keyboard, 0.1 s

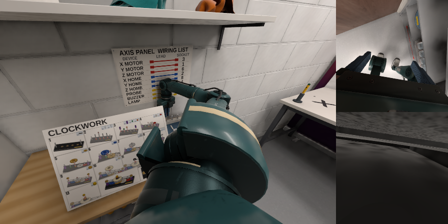R -11 451 625, 0 100 0, 73 0 68, 9. L -284 648 -115, -8 99 8, 18 -7 98, 110. Base. Head -72 34. Camera 1313, 0 57 82, 100 0 0

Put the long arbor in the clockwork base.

R> r18 x9
